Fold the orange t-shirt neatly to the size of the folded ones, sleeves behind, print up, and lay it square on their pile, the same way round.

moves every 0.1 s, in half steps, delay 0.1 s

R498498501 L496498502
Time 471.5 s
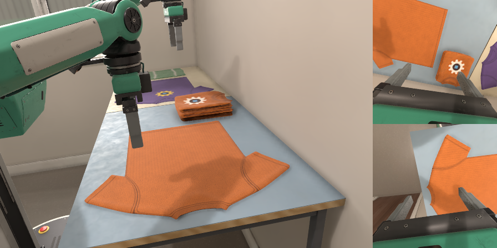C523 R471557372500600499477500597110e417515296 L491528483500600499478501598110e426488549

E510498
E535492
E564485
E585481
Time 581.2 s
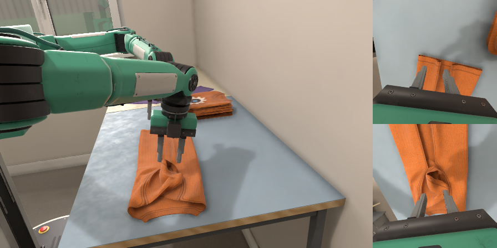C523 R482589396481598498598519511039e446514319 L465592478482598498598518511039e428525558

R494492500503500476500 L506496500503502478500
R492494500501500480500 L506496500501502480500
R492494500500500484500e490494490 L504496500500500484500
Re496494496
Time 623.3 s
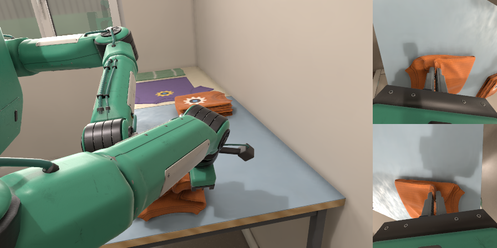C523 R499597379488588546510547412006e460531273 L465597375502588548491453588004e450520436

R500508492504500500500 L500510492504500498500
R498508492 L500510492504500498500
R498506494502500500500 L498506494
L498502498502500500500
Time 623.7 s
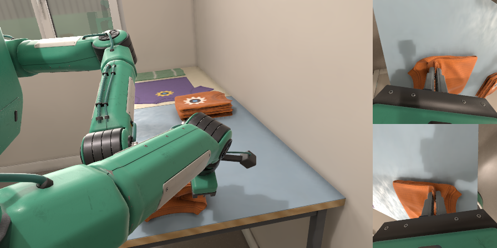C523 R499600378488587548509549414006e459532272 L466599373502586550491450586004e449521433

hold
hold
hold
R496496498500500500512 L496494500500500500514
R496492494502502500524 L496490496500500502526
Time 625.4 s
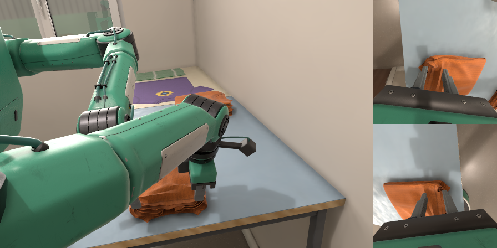C523 R499595371490595530510531405036e461525273 L466594367504595531490470595035e451520439

R496476494482500500500 L498474494482500498500
R500472496484500500500 L500472496484500498500
R498482498488500500500 L498482498488500500500
R498486500492500500500 L498488500494500500500
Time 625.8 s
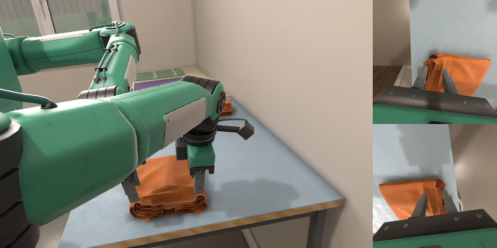C523 R500589369491598515510516402036e464519278 L466588365505598517489484598035e451517447

L498494500496500500500
hold
hold
R498498502
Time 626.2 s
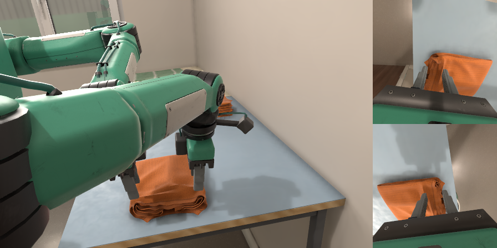C523 R500588369491599513510514401036e464519278 L466587365505599514489486599035e451517448

R498496504 L496498504
R496496516 L496496516
R495496528496498498500 L495496528498500500500
R493496540494498498500 L495496540494500500500
R493496548494500500503 L493496548494500500503
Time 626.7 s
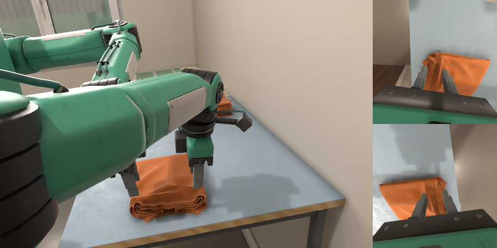C523 R499588372492599512510513401036e466519281 L466587368505599514490487599035e451517451

R493496554494500500500 L493496554494500498500
R492496556494500500500 L492498556494500498500
R490498560494500498500 L492500558494500500500
R490500562492500498500e526492571 L492500560492500500500
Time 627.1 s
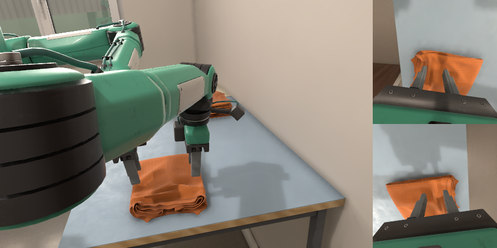C523 R498587383492599508510508401039e471518291 L465586378506599509489492599038e451517465

R490502562492500498500e524492573 L492502562492500500500
R490502562492500500500e522498575 L492502564492500500503
R492502560492500500500e518502571 L492504560492500500500
R492506558490500498503e516502574 L492508558492500500500
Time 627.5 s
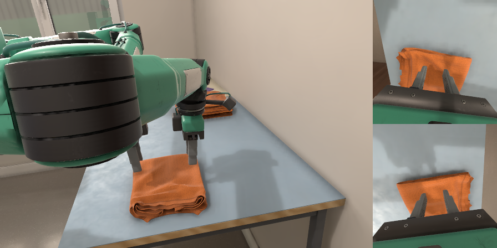C523 R496588396493600502511503401039e476516306 L464587391507600503490498599041e448518480

R492508556490500498500e512500570 L492510556492500500500
R491508554492500498500 L493508554492500498500
R493510550492500500500 L493510550492500498500
R493512546492500500500 L495512546492500500500e473510553
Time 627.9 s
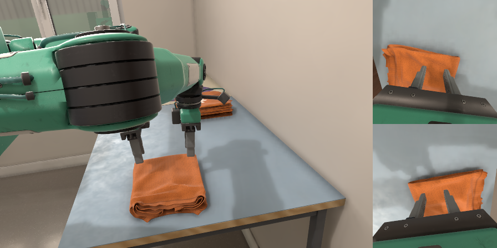C523 R495590408494600495510496401042e479516320 L463589403508600497490504599041e442520495

R495514542492500498500 L495514542492500500500
R495514536494500498500 L495512536492500500500
R493512530494498498500 L495512530494500500500
R495510526 L497510526496500500500
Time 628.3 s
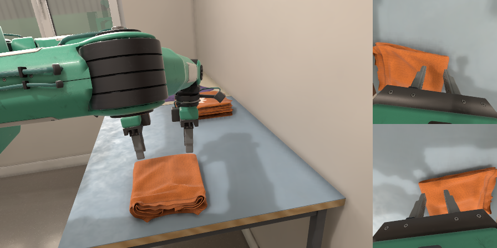C523 R494593418494599489510489401042e479518335 L462592414508599490490511599041e435523508

R497510522496500500500 L495510522496500500500
R498508516496500500500 L496508516496500500500
R498504508 L498504508
R496500502
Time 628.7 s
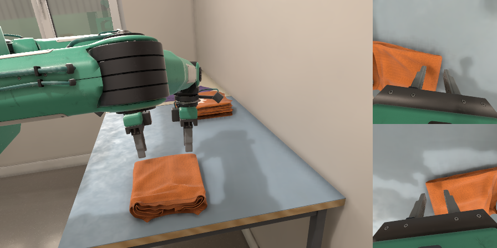C523 R494595422495599486511486402042e479519340 L462595418508599487490513599041e432525512

hold
hold
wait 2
R500498498
hold
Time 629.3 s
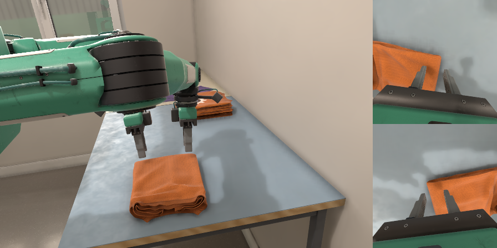C523 R494596422495599486511486402042e479519340 L462595418508599487490514599041e432525513

R500498498
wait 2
R498502498 L498502500
R498506498 L498508498
R496512498 L498514498
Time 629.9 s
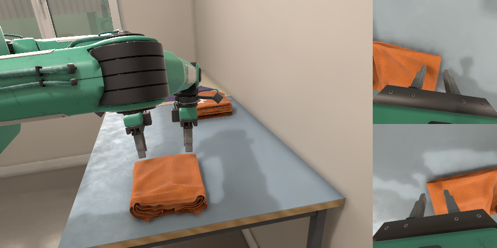C523 R494596422495599486511486402042e479519340 L462595418508599487490514599041e432525513

R496518498500500498500 L498518496
R496522498 L498520496
R496522498 L496522494498498500500
R496520498 L496522494
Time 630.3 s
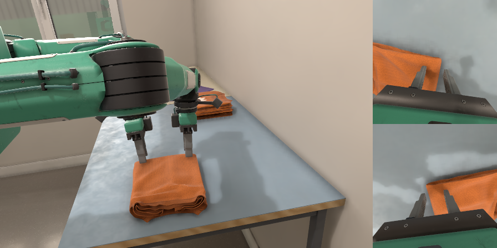C523 R493601422496599486511486402042e479522341 L462600417508599487489514598041e432529512

R496518496500502498500 L498520496500500502500
R496514496 L498514496
R496510498 L498510496e504500496
hold
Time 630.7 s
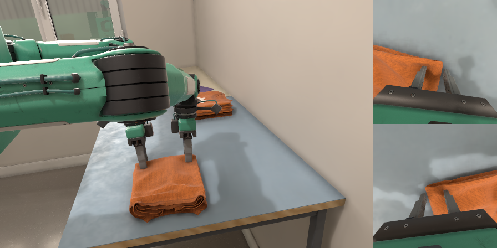C523 R493604422496599486510486402042e479523341 L461604417507599487489514598041e433531511

hold
hold
L498500500
hold
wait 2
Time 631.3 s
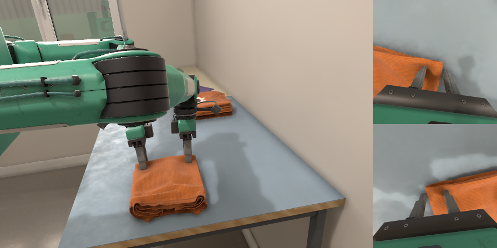C523 R493605422496599486510486402042e479524341 L461604416507599487489514598041e433530511

L498500498
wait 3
R498500498 L500500498
R498502498
R498504498 L498502498
hold
R498502498 L498502500
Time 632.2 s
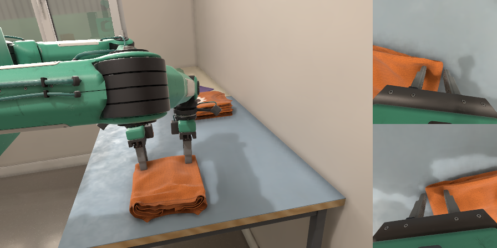C523 R493605422496599486510486402042e479524341 L462605416507599487489514598041e433530511

hold
R498502498 L500502498
L500502498
R500502498
L498502500
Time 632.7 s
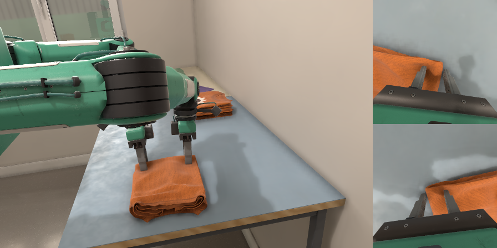C523 R493606421496599485510486402042e479524340 L462605416507599487489514598041e433531511

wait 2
R498502498500500500496 L498502498500500500497
hold
R498502496500500500496 L500502496502500500496
R498502494 L500502496
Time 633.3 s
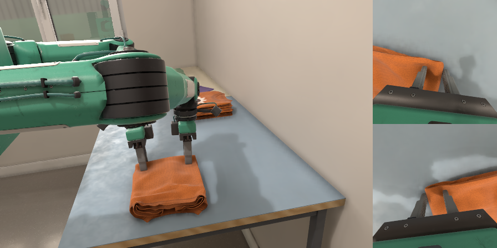C523 R493606421496599485510486402038e479524341 L462605416507599486489515598038e433531511

R500502494502500500496 L500502496500500500496
R500500494 L498502494
R498502494500500500496 L498504494502500500496
R498502494
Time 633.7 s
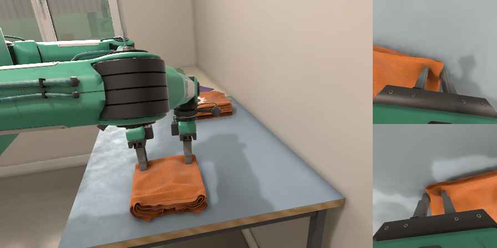C523 R493606420496599485510486402031e479524339 L462605415507599486489515598031e434531510

R500502494500500500496 L500502496500500500496
R500502492 L500502494
R500502494502500500496 L500504494502500500496
R500502494
